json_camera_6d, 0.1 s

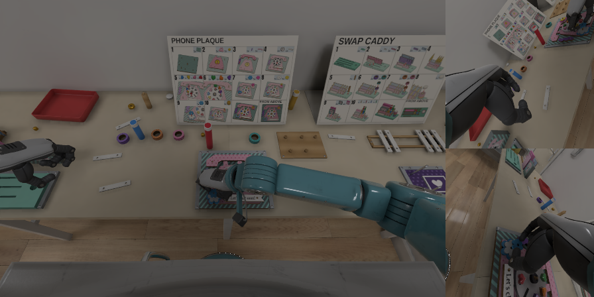R -25 130 588, 0 54 84, -88 -40 26, 11, tips 18 29 107, 18 63 108, 7 45 64. L -387 56 480, 0 54 84, -50 73 -46, 13, tips 17 -27 106, 18 -67 108, 6 -44 74. Base. Head 0 57. Camera 1387, 0 -54 -84
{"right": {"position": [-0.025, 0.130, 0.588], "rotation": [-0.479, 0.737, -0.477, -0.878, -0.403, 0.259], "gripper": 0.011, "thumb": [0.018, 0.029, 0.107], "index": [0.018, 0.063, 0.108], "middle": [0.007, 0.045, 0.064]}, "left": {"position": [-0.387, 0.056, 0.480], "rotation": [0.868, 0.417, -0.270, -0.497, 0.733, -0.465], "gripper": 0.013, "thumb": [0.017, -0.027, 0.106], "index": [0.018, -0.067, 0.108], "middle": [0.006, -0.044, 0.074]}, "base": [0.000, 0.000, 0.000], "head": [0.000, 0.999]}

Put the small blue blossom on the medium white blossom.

{"right": {"position": [-0.025, 0.130, 0.588], "rotation": [-0.479, 0.735, -0.479, -0.878, -0.407, 0.253], "gripper": 0.000, "thumb": [0.017, 0.032, 0.104], "index": [0.019, 0.057, 0.106], "middle": [0.007, 0.045, 0.063]}, "left": {"position": [-0.387, 0.057, 0.480], "rotation": [0.868, 0.417, -0.270, -0.497, 0.733, -0.465], "gripper": 0.013, "thumb": [0.017, -0.027, 0.106], "index": [0.018, -0.067, 0.108], "middle": [0.006, -0.044, 0.074]}, "base": [0.000, 0.000, 0.000], "head": [0.000, 0.998]}
